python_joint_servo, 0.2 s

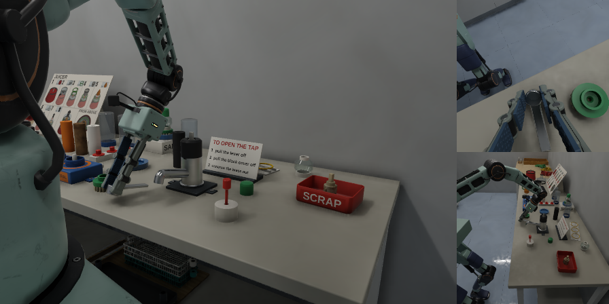R joints -40 62 -1 64 22 80 33, 373 416 45, -53 3 -85, 4 100 1, 28. Torso joints 323. Camera 11 -234 299, 73 63 -25, 66 -76 1
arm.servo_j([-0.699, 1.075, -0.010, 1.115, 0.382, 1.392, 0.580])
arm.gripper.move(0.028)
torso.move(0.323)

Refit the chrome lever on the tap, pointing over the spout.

arm.servo_j([-0.688, 1.028, 0.009, 1.145, 0.351, 1.377, 0.472])
arm.gripper.move(0.017)
